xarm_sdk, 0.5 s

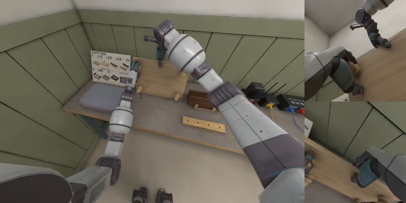R 839 4 1123, -11 1 -99, 98 -17 -11, 11, tips 22 42 153, 34 73 155, 10 74 154. L 829 176 1080, 99 -17 -2, -2 0 -100, 77, tips 22 -5 153, 34 -103 154, 9 -103 154. Base. Head 5 50. Camera 129 6 1526, 64 6 -77, 9 -100 0
right.set_servo_cartesian([839.2, 4.1, 1122.6, -173.9, 0.4, 80.1])
right.set_gripper_position(81)
right.move_thumb(21.7, 41.6, 152.6)
right.move_index(34.4, 73.2, 154.6)
right.move_middle(9.5, 73.5, 154.2)
left.set_servo_cartesian([828.9, 175.9, 1079.8, -91.3, 0.0, -99.6])
left.set_gripper_position(553)
left.move_thumb(22.2, -5.3, 152.7)
left.move_index(33.5, -102.9, 154.4)
left.move_middle(9.0, -103.2, 154.4)
base.move(0.0, 0.0, 0.0)
head.move(4.9, 50.0)

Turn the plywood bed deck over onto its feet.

right.set_servo_cartesian([837.8, 5.6, 1122.6, -173.6, 0.3, 80.3])
right.set_gripper_position(2)
right.move_thumb(25.4, 77.4, 136.9)
right.move_index(30.5, 53.9, 146.7)
right.move_middle(7.8, 55.2, 145.1)
left.set_servo_cartesian([831.8, 175.6, 1078.6, -90.7, 0.1, -99.4])
left.set_gripper_position(484)
left.move_thumb(20.5, -14.9, 153.5)
left.move_index(33.5, -102.7, 154.4)
left.move_middle(9.0, -103.2, 154.3)
base.move(0.1, 0.0, 0.0)
head.move(5.0, 49.9)
